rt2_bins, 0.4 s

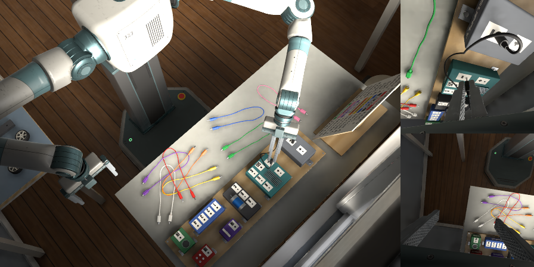R 394 -456 354, 0 0 -100, 0 100 0, 128. L 674 105 85, 29 -51 -81, 87 50 0, 11. Base. Camera 937 -375 1589, -33 21 -92, 68 73 -7

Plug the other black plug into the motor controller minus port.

0 128 128 128 128 128 128 0 128 128 120 128 128 128 255 128 128 128
